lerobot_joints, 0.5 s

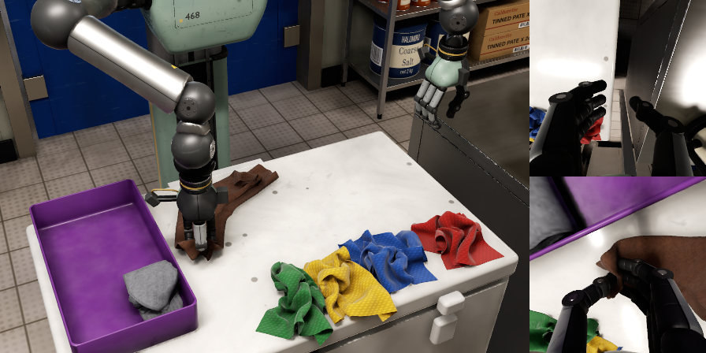R joints 106 29 -124 84 -66 19 -19, 595 -227 889, -3 1 -100, -95 31 3, 5, tips 0 -9 143, 23 9 145, 0 13 146, -23 7 145. L joints 128 46 -135 94 -73 24 41, 555 368 1003, 0 1 -100, 0 100 1, 34, tips 0 26 145, 23 -25 147, 0 -25 147, -23 -25 147. Torso joints 715. Base. Camera 1524 -527 1780, -72 34 -60, 43 90 0
{"right_j1.pos": 106.2, "right_j2.pos": 29.4, "right_j3.pos": -124.1, "right_j4.pos": 83.5, "right_j5.pos": -66.1, "right_j6.pos": 18.5, "right_j7.pos": -18.8, "right_grip.pos": 4, "right_thumb_x.pos": 0.0, "right_thumb_y.pos": -9.4, "right_thumb_z.pos": 142.8, "right_index_x.pos": 23.0, "right_index_y.pos": 8.9, "right_index_z.pos": 145.0, "right_middle_x.pos": 0.0, "right_middle_y.pos": 12.9, "right_middle_z.pos": 146.4, "right_ring_x.pos": -23.0, "right_ring_y.pos": 7.2, "right_ring_z.pos": 144.7, "left_j1.pos": 128.3, "left_j2.pos": 45.7, "left_j3.pos": -135.3, "left_j4.pos": 93.6, "left_j5.pos": -72.9, "left_j6.pos": 24.0, "left_j7.pos": 40.9, "left_grip.pos": 27, "left_thumb_x.pos": 0.0, "left_thumb_y.pos": 26.4, "left_thumb_z.pos": 145.0, "left_index_x.pos": 23.0, "left_index_y.pos": -24.8, "left_index_z.pos": 146.7, "left_middle_x.pos": 0.0, "left_middle_y.pos": -25.1, "left_middle_z.pos": 147.0, "left_ring_x.pos": -23.0, "left_ring_y.pos": -24.7, "left_ring_z.pos": 146.7, "t1.pos": 714.7, "forward.pos": 0.0, "left.pos": 0.0, "turn_left.pos": 0.0}

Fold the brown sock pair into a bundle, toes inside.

{"right_j1.pos": 109.1, "right_j2.pos": 30.6, "right_j3.pos": -121.3, "right_j4.pos": 88.9, "right_j5.pos": -69.3, "right_j6.pos": 17.2, "right_j7.pos": -11.3, "right_grip.pos": 0, "right_thumb_x.pos": 0.0, "right_thumb_y.pos": -4.3, "right_thumb_z.pos": 140.7, "right_index_x.pos": 23.0, "right_index_y.pos": 7.0, "right_index_z.pos": 144.2, "right_middle_x.pos": 0.0, "right_middle_y.pos": 7.2, "right_middle_z.pos": 144.6, "right_ring_x.pos": -23.0, "right_ring_y.pos": 6.8, "right_ring_z.pos": 144.8, "left_j1.pos": 128.3, "left_j2.pos": 45.7, "left_j3.pos": -135.3, "left_j4.pos": 93.6, "left_j5.pos": -72.9, "left_j6.pos": 24.0, "left_j7.pos": 40.8, "left_grip.pos": 27, "left_thumb_x.pos": 0.0, "left_thumb_y.pos": 26.5, "left_thumb_z.pos": 144.9, "left_index_x.pos": 23.0, "left_index_y.pos": -24.8, "left_index_z.pos": 146.7, "left_middle_x.pos": 0.0, "left_middle_y.pos": -25.2, "left_middle_z.pos": 146.9, "left_ring_x.pos": -23.0, "left_ring_y.pos": -24.8, "left_ring_z.pos": 146.6, "t1.pos": 714.7, "forward.pos": -0.2, "left.pos": 0.0, "turn_left.pos": 0.0}
